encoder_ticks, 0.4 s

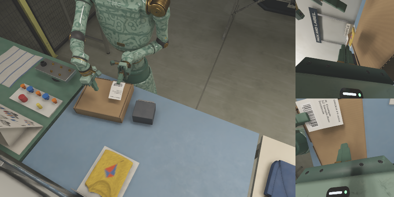R joints 63 -6 -43 65 84 -125 -8, 548 38 161, 7 21 -98, 99 14 10, 0. L joints -10 4 -32 114 -70 -48 -3, 447 128 132, 99 15 -2, -2 1 -100, 0. Torso joints 368. Base. Camera 1064 586 1060, -51 -23 -83, -37 93 -3
2766,1977,1563,2783,3008,628,1954,0,1934,2093,1685,3349,1250,1507,2009,0,368,0,0,2048

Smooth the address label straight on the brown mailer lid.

2766,1977,1563,2782,3006,630,1952,0,1972,2029,1633,3269,1208,1469,2035,1,368,0,0,2048
